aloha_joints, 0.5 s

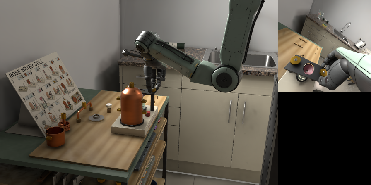R joints 11 0 114 -39 -109 76, 433 -191 1017, 0 0 -100, -20 -98 0, 32, tips 19 30 148, 31 82 150, 8 81 149, -13 49 71. Torso joints 838. Base. Camera 137 1228 1504, 23 -91 -33, -97 -25 1
[0.185, -0.001, 1.984, -0.688, -1.909, 1.330, 0.28, 0.019, 0.030, 0.148, 0.031, 0.082, 0.150, 0.008, 0.081, 0.149, -0.013, 0.049, 0.071, 0.838, 0.000, 0.000, 0.000]

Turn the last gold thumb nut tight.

[0.315, -0.174, 2.156, -0.434, -1.500, 0.699, 0.30, 0.020, 0.029, 0.149, 0.030, 0.082, 0.150, 0.008, 0.082, 0.150, -0.013, 0.048, 0.079, 0.838, 0.000, 0.000, 0.000]
